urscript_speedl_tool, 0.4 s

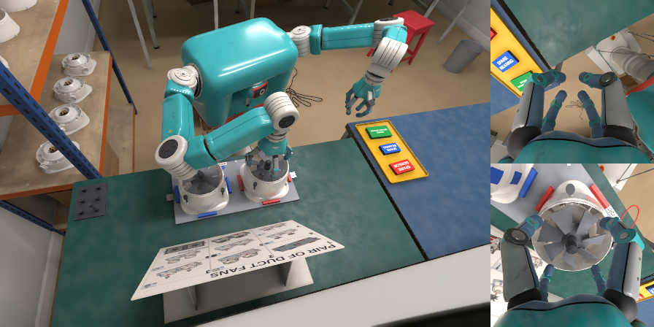R 113 626 416, 1 100 0, 98 -1 21, 105, tips 0 -61 123, 58 0 123, 0 57 123, -55 0 123. L 420 585 612, -1 100 -1, -86 -1 -51, 31, tips 0 22 123, 22 0 123, 0 -22 123, -22 0 123. Base. Camera 764, 5 84 54, 100 -6 0

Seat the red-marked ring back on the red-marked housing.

speedl(in_tool([0.000, 0.000, 0.000, 0.00, 0.00, 0.00]), a=5) # right
rq_move(70) # right
set_thumb([0.000, 0.013, 0.000]) # right
set_index([-0.014, 0.000, 0.000]) # right
set_middle([0.000, -0.014, 0.000]) # right
set_ring([0.014, 0.000, 0.000]) # right
speedl(in_tool([0.000, 0.000, 0.000, 0.00, 0.00, 0.00]), a=5) # left
rq_move(192) # left
set_thumb([0.000, 0.000, 0.000]) # left
set_index([0.000, 0.000, 0.000]) # left
set_middle([0.000, 0.000, 0.000]) # left
set_ring([0.000, 0.000, 0.000]) # left
set_base([0.000, 0.000, 0.000])
